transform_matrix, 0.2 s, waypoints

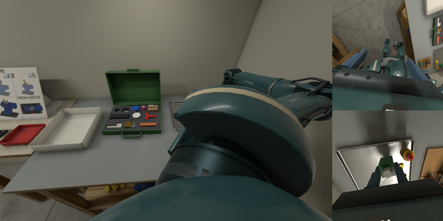R 65 -697 68, 0 -1 -100, -65 76 -1, 37. L 309 169 563, 0 0 -100, 0 -100 0, 110. Base. Head -60 41. Camera 71 -74 519, 38 -66 -65, -87 -50 0
right matrix: -0.756 -0.654 0.003 0.065 -0.654 0.756 -0.007 -0.697 0.003 -0.007 -1.000 0.068; gripper: 0.037
left matrix: 1.000 0.001 0.000 0.309 0.001 -1.000 -0.001 0.169 0.000 0.001 -1.000 0.563; gripper: 0.110
base: 0.000 0.000 0.000
head: -1.051 0.710

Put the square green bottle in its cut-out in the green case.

right matrix: -0.703 -0.711 0.003 0.095 -0.711 0.703 -0.007 -0.681 0.003 -0.007 -1.000 0.085; gripper: 0.031
left matrix: 1.000 0.001 0.000 0.309 0.001 -1.000 -0.002 0.169 0.000 0.002 -1.000 0.563
